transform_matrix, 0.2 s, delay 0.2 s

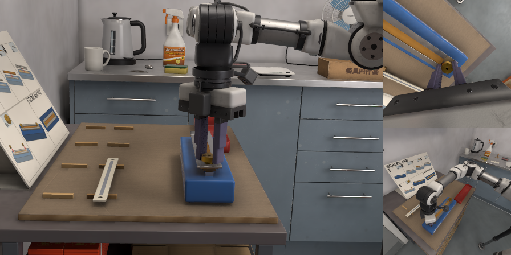R 510 428 91, 0 0 -100, -92 39 0, 25. Base. Camera 316 1296 349, 25 -94 -23, -96 -26 4
matrix: -0.387 -0.922 -0.005 0.510 -0.922 0.387 -0.004 0.428 0.005 0.003 -1.000 0.091; gripper: 0.025
base: 0.000 0.000 0.000

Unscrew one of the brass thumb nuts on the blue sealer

matrix: -0.272 -0.962 -0.004 0.510 -0.962 0.272 -0.004 0.428 0.005 0.003 -1.000 0.090; gripper: 0.037
